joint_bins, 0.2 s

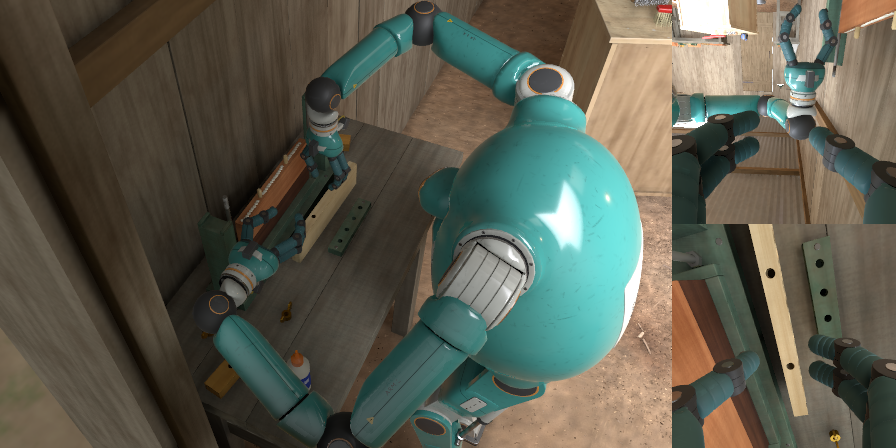R joints 96 49 -80 103 -88 83 84, 451 -93 157, 1 -1 -100, -98 19 -1, 38, tips 0 -28 145, 12 27 147, -12 27 146. L joints 27 48 -1 104 133 -74 -157, 410 162 289, -2 -100 -2, 100 -2 2, 38, tips 0 29 146, 12 -27 147, -12 -27 147. Torso joints 470. Base. Camera -11 824 1162, 28 -60 -75, -91 -42 0

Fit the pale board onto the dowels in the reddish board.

121 127 124 127 121 122 109 77 128 128 128 128 128 128 128 128 128 128 128 128 128 128 128 128 78 128 128 128 128 128 128 128 128 128 128 128 128 128
